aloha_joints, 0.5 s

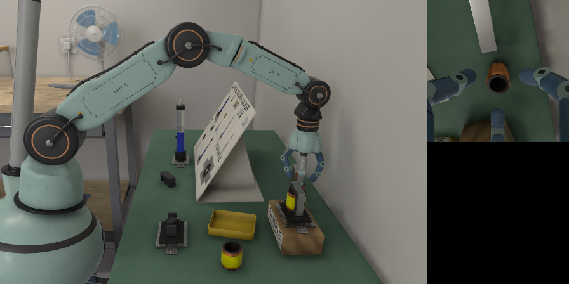R joints 25 39 65 5 65 53, 549 -252 62, 0 1 -100, 19 -98 -1, 59, tips 0 -37 146, 32 19 147, -33 19 147. Torso joints 149. Base. Camera -166 -859 501, 52 78 -35, 83 -55 3
[0.428, 0.689, 1.142, 0.096, 1.138, 0.920, 0.41, 0.000, -0.037, 0.146, 0.032, 0.019, 0.147, -0.033, 0.019, 0.147, 0.149, 0.000, 0.000, 0.000]

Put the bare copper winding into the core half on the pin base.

[0.422, 0.703, 1.167, 0.089, 1.092, 1.004, 0.25, 0.000, -0.028, 0.146, 0.023, 0.014, 0.145, -0.023, 0.013, 0.145, 0.149, 0.000, 0.000, 0.000]
